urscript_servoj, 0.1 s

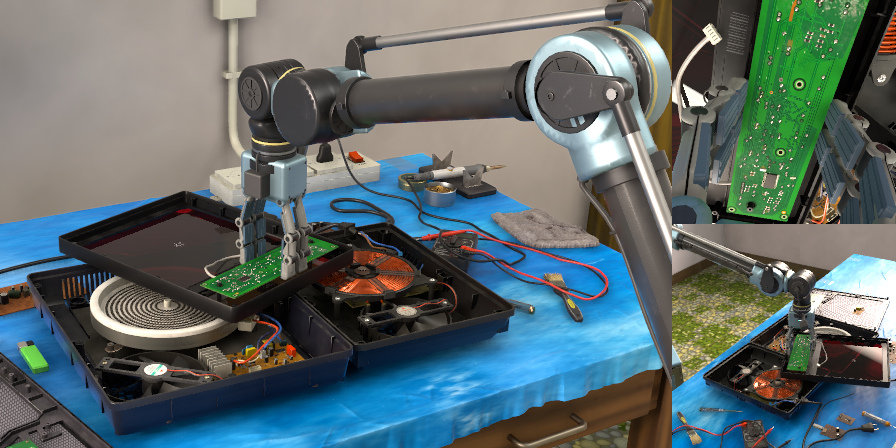R joints -42 33 106 -1 90 78, 857 531 102, 1 -1 -100, -59 -81 1, 65. Camera -644 451 772, 92 -1 -38, 1 -100 4
servoj([-0.7312, 0.5839, 1.8468, -0.0208, 1.5645, 1.3660])
rq_move(117)

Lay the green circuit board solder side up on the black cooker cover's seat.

servoj([-0.7312, 0.5866, 1.8529, -0.0206, 1.5646, 1.3662])
rq_move(138)
